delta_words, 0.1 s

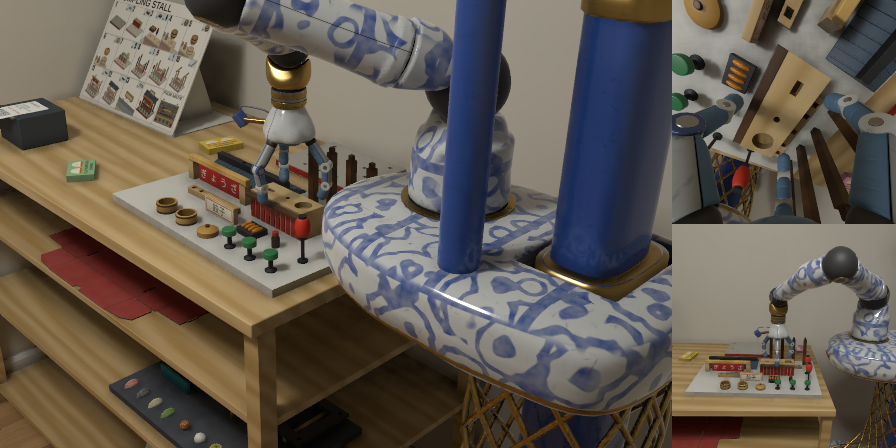R -73 563 1333, 0 100 0, 74 0 67, 101, tips 0 -58 147, 50 29 147, -51 29 147. Base. Camera 647, 1 43 90, 100 -1 0

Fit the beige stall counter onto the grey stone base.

R down 7 near 1 tipaway 0 open 1t500500500i500500500m500500500
